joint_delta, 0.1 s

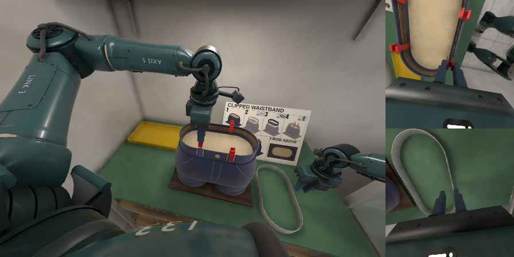R joints 94 40 -123 85 -84 60 -150, 506 -258 98, 0 0 -100, 21 -98 0, 20. L joints 116 40 -103 115 -70 86 -6, 388 136 331, 0 1 -100, -98 -21 0, 16. Torso joints 412. Base. Head 25 40. Camera 106 36 610, 69 32 -64, 42 -91 0

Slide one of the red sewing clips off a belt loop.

L478491492454482498464484 B500500500 E499500
